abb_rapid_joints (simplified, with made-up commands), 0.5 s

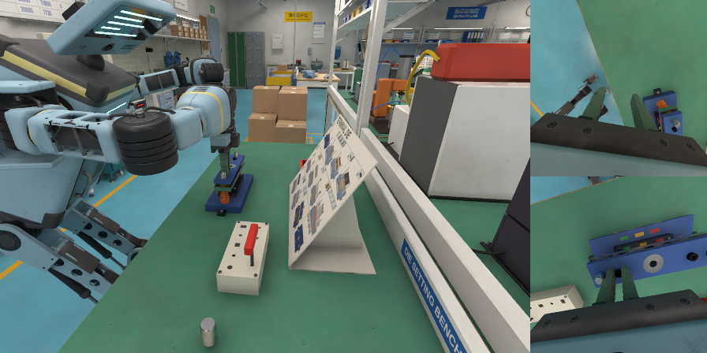R joints 119 35 -84 105 -89 95 -95, 495 -136 118, 0 1 -100, 26 96 1, 12. L joints 130 44 -89 113 -80 94 115, 463 182 166, 0 -1 -100, 71 -71 1, 45. Torso joints 366. Base. Camera 506 -919 449, 13 90 -42, 99 -14 0
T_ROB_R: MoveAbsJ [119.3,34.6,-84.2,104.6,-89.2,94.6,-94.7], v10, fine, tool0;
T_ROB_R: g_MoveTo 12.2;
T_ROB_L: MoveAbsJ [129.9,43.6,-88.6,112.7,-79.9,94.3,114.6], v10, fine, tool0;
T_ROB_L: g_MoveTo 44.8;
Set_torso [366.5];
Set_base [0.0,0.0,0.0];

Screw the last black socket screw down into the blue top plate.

T_ROB_R: MoveAbsJ [119.8,34.7,-84.8,104.5,-88.8,94.4,-26.4], v10, fine, tool0;
T_ROB_R: g_MoveTo 6.9;
T_ROB_L: MoveAbsJ [130.1,43.6,-88.6,112.6,-79.8,94.4,114.6], v10, fine, tool0;
